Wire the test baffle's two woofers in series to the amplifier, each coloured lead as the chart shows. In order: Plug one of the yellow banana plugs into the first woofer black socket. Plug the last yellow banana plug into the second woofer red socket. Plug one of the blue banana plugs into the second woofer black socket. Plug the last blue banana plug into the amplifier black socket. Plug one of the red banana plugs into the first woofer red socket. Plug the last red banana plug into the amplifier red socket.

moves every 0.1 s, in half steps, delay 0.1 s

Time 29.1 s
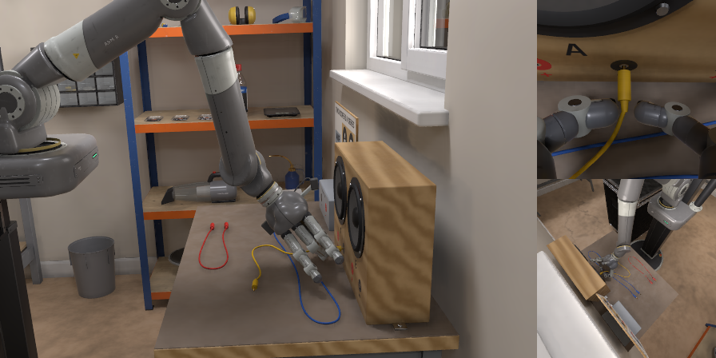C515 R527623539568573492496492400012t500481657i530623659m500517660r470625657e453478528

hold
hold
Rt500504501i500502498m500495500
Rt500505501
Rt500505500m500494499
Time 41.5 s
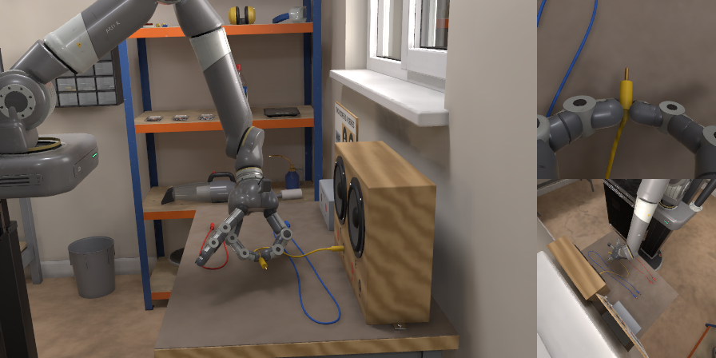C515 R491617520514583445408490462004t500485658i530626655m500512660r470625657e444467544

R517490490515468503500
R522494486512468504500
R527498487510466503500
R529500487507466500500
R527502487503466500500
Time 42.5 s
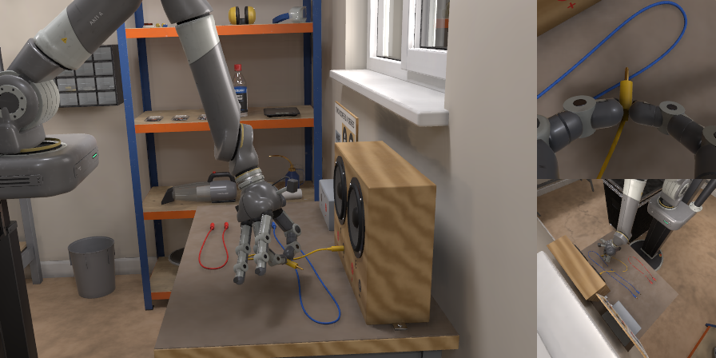C515 R505616514542586470450495414004t500485658i530626655m500512660r470625657e443464526

R529504491496468482500
R527504493498468482500
R526506494500468483500
R529506494502468484500
R531506495502466487500
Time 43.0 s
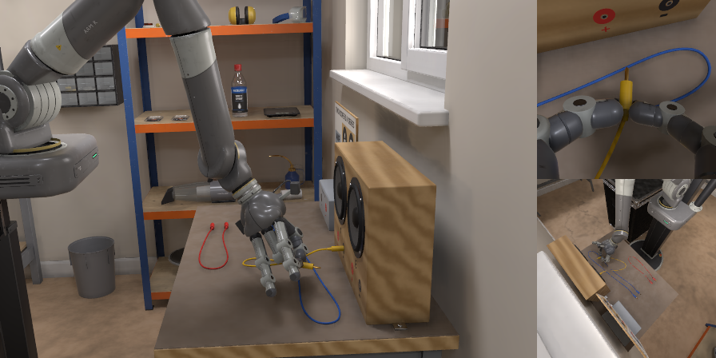C515 R513618512561578484478497402004t500485658i530626655m500512660r470625657e445470507

R536506494503468490500
R541506495503472492500
R540508497504482495500
R537506497
R523504499
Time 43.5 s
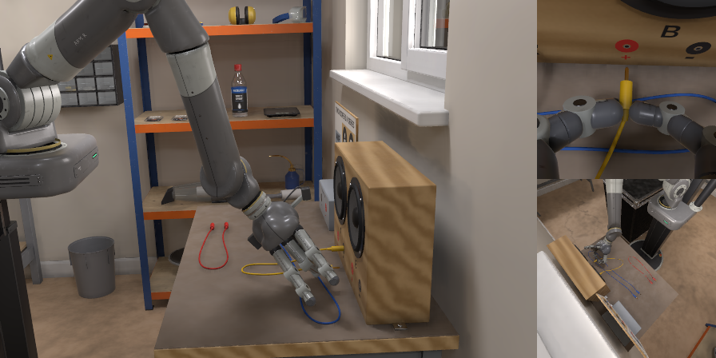C515 R523620512568573501502499400004t500485658i530626655m500512660r470625657e445477495

R509500501
hold
hold
R506498499502498501500
R510496500502496501500
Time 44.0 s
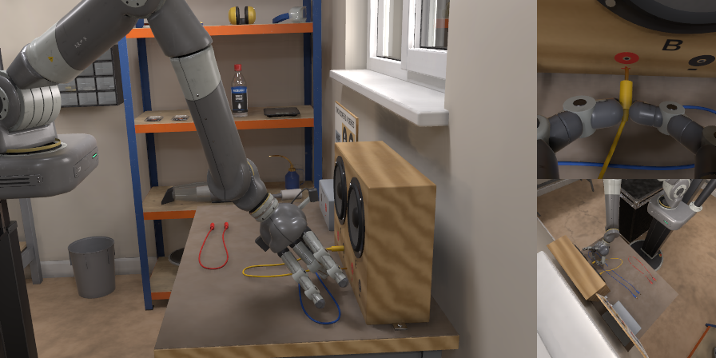C515 R525620512568573501502500400004t500485658i530626655m500512660r470625657e445477494

R510496500
R507498500
R506502502
R504504501
R503504500
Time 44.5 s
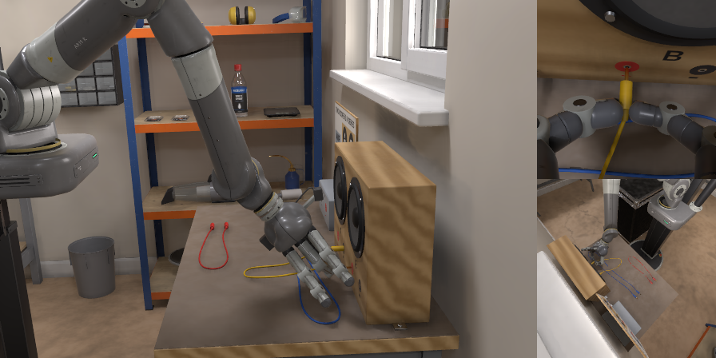C515 R527620512568574502503500400004t500485658i530626655m500512660r470625657e446478494

R503502500
R506500499
R507498500
hold
hold
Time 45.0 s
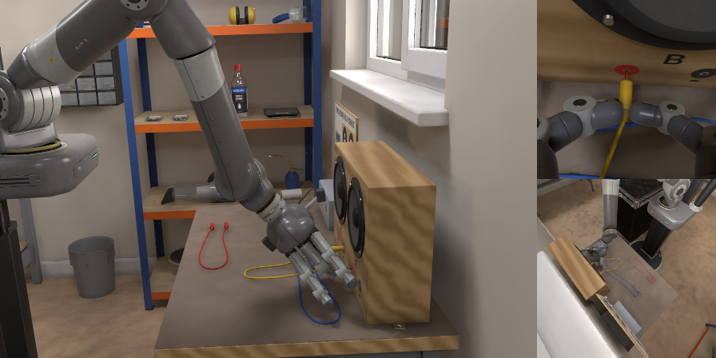C515 R529620512568574502503500400004t500485658i530626655m500512660r470625657e446478494

hold
R504500501
R507500500
R510500500
R513500499
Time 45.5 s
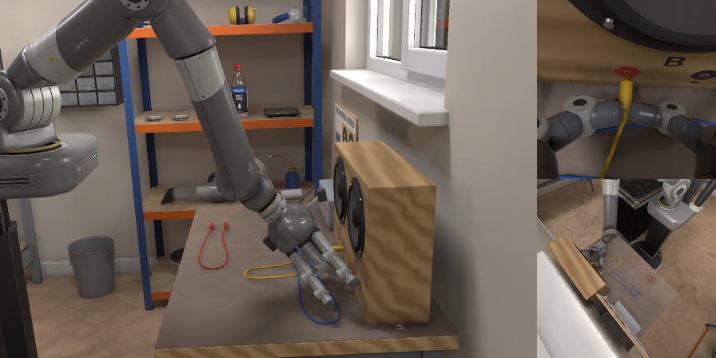C515 R529620512568574502503501400004t500485658i530626655m500512660r470625657e446478495

hold
R507500500
R504498501
R502498501
hold
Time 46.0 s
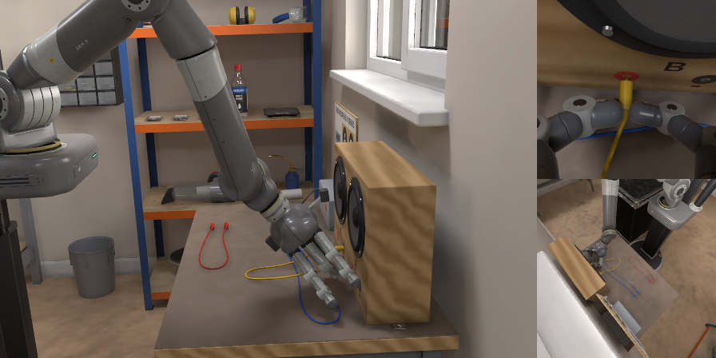C515 R530620512568574502503501400004t500485658i530626655m500512660r470625657e447479495

hold
Rt500507495m500488493
Rt500501500m500499500
Rt500498500m500501500
Rt500497500m500503500
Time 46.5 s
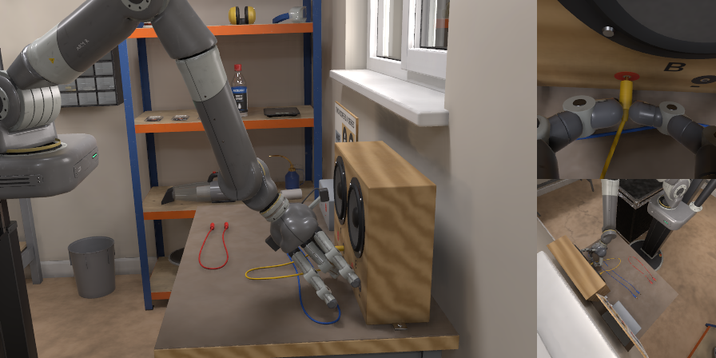C515 R530620512568573502503500400005t500484658i530626655m500512660r470625657e447478495

R501500498t500496500m500504500
hold
R498500499t500499500i500499501
hold
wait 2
R497500500499500502500
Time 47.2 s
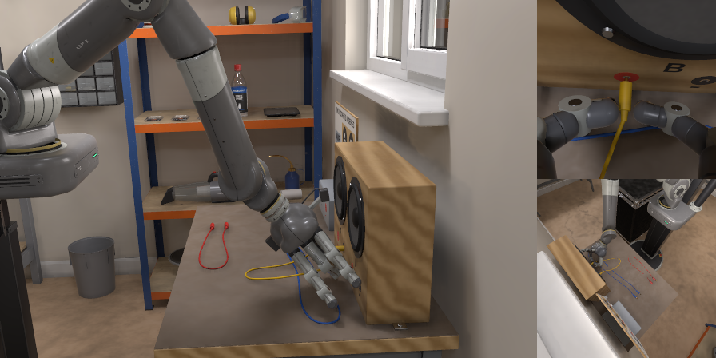C515 R530620512568573502503500400012t500481658i530625656m500516660r470625657e446479495

R494500501
R492504501496502499500
R491508499493506500500
R493510500490508500500
R497510500488508499500
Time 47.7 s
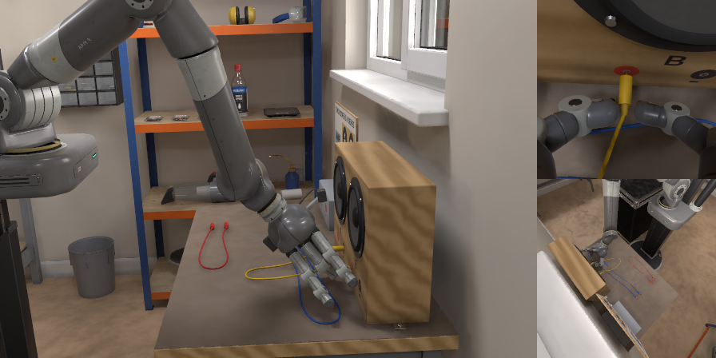C515 R529621511568574498500496400012t500481658i530625656m500516660r470625657e448478501

R498508499491508499500
hold
hold
hold
hold
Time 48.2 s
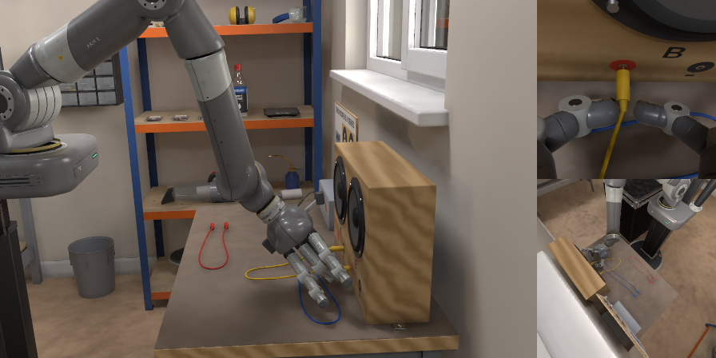C515 R528622511568573491496492400012t500481658i530625656m500516660r470625657e450479505

Rt500506500m500494500
hold
hold
Rt500504500
Rt500502498i500499501m500494497r500499501
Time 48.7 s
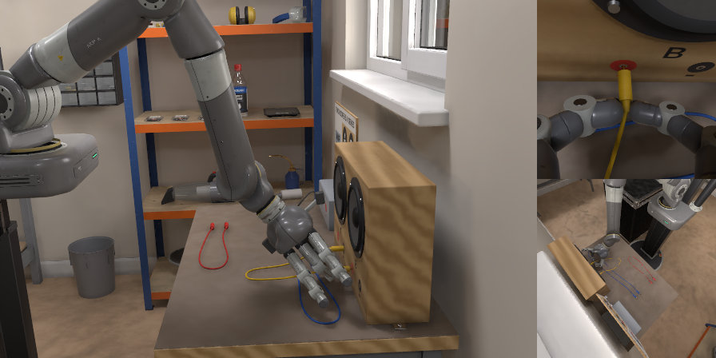C515 R528622511568573491496492400004t500485659i530625656m500512661r470625657e450479505

Rt500508494i500494506m500485491r500496503
Rt500513491i500493506m500477485r500492507
Rt500515490i500493506m500477484r500492506
Ri500492506r500492506
R503498500i500492506m500478485r500492506
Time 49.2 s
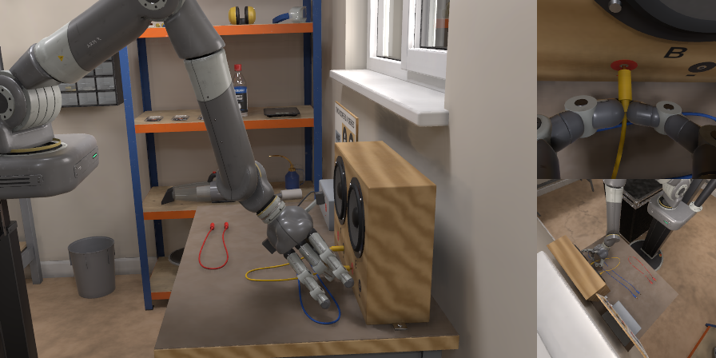C515 R528622511568573491496492400000t500486658i530618663m500509659r470617664e450479505

R506498499t500514491i500492506r500492505
R508496499i500492505m500478486r500492505
R513496499i500492505r500492505
R517496500i500493504r500492505
R519496501i500493504r500492504
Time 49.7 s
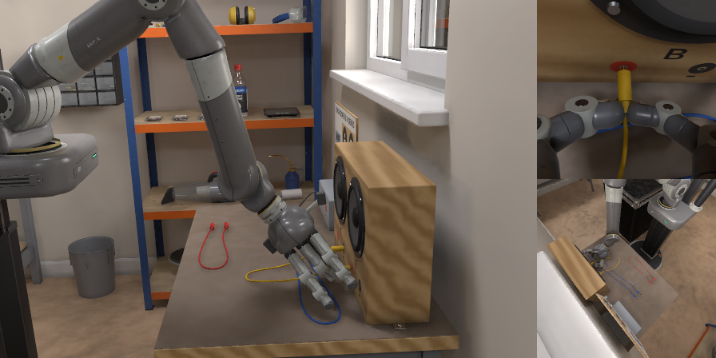C515 R529623511567573491496492400000t500487657i530606671m500509659r470605671e451479506

R520496500
R520496500
R520494500t500513493i500497501r500496502
R516494499
R508494499
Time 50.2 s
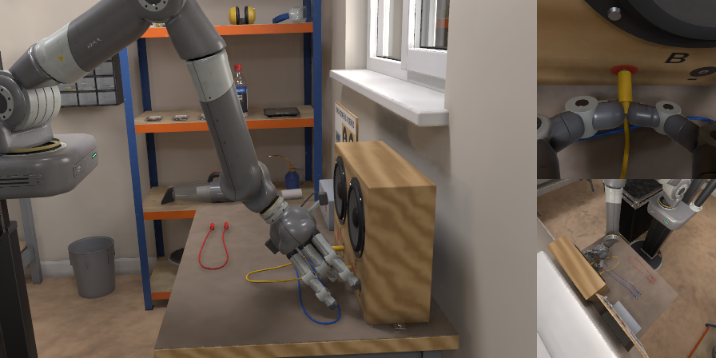C515 R530623511567573491496492400000t500487656i530598675m500509658r470597676e451479506

R501496498i500497501
R496496499
R496496499
R500496500t500513493i500498501m500480488r500499500
Rt500510495i500497501m500485492r500497501
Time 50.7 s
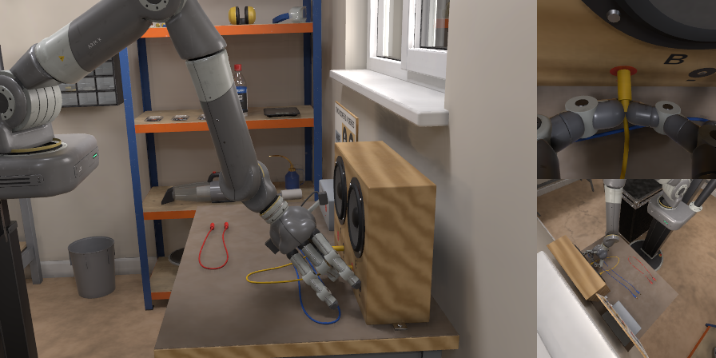C515 R530622511568573491496492400000t500486657i530594676m500509659r470593677e451479506

Rt500507497i500496502m500490495
Ri500498501r500499500
Rt500508496i500501500m500488494r500501499
Rt500509495m500486492r500502499
Rt500508495i500504498m500488492r500505498
Rt500502497i500515492m500496496r500516492
Rt500496499i500517491m500506499r500519490
Rt500493500i500522487m500509500r500522486
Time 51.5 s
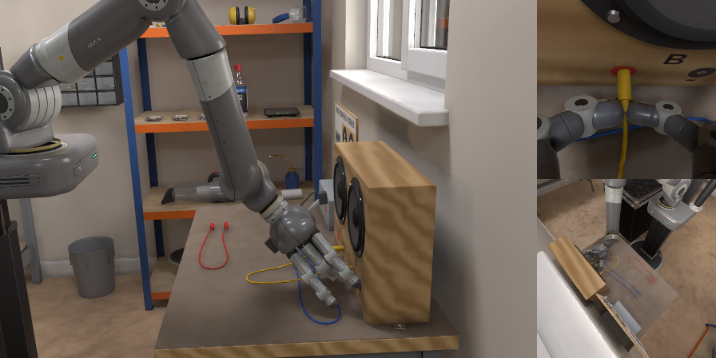C515 R530622511568573491496491400001t500485658i530602673m500510659r470603672e451479506

R500500500i500517488m500509501r500517487
Rt500495501i500513489r500512490
Rt500498500m500502500
hold
hold
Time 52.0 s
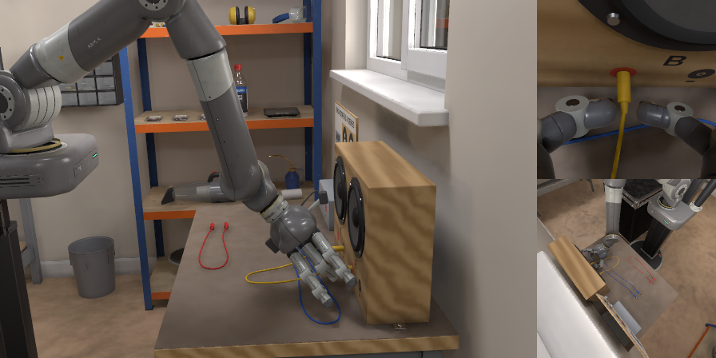C515 R530622511568573491496492400016t500479658i530623658m500519660r470624657e451479506

hold
R489482502
R476464510500498500500t500501500
R465458531500490500500
R462462552500482503500
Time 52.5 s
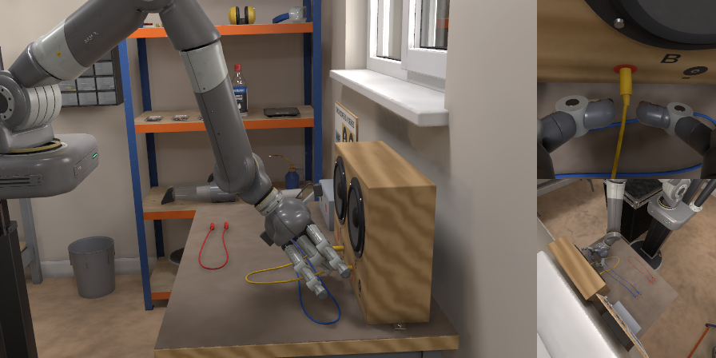C515 R525616515568573494500492400016t500479657i530624657m500519660r470624657e447473506

R469476559498474506500
R475490561499468509500
R475498558499466512500
R471498553498466513500
R465498551495466514500
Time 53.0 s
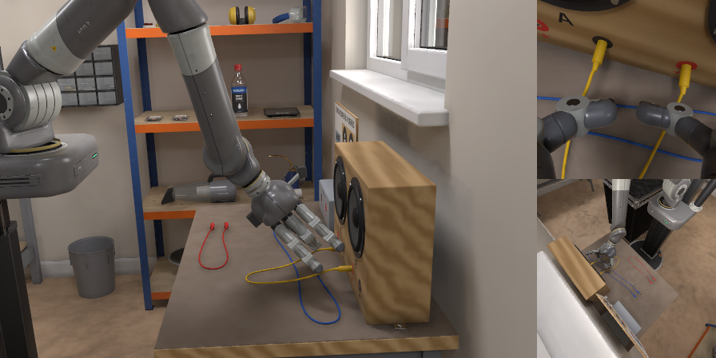C515 R517612531561578511529491405015t500480657i530624657m500519660r470624657e442466507

R462498552494468515500
R464498553494468515500
R466498554492466514500
R468496554493466513500
R471496553493466510500
